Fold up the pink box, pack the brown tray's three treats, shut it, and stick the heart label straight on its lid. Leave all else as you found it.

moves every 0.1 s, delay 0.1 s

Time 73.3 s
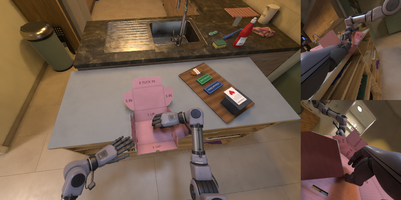C557 R512670312450586503414450486029t516528623i523572625m505572625r487572622l467573609e553648238 L462677274542590513431541440032t556396574i531354593m505345601r480355597l456378586e416643174 E500558

Rt498469501 L484505492i500501501m500501500
Rt498468500 L480506489
Rt498467500 L482506488i500499498m500501501
L486506484
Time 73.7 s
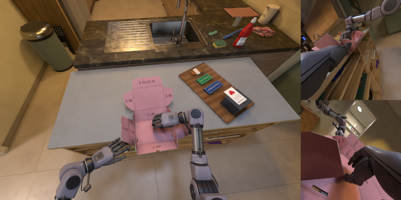C557 R512669312450586503414450486030t516527624i523572625m505572625r487572622l467573609e553648238 L456679272543590513431541440029t556396574i530358598m505347601r480355597l456378586e405638173 E500558

Rt497467500 L491505481
L494505478
Rt497466500 L497505479
L498503486
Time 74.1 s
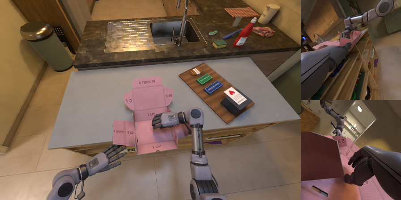C557 R512669312449586503414450486031t516526623i523572625m505572625r487572622l467573609e553648238 L451681264543590513431541440029t556396574i530359600m505346602r480355597l456378586e394628169 E500558

L500501495
Rt498467500
Rt497468500
hold
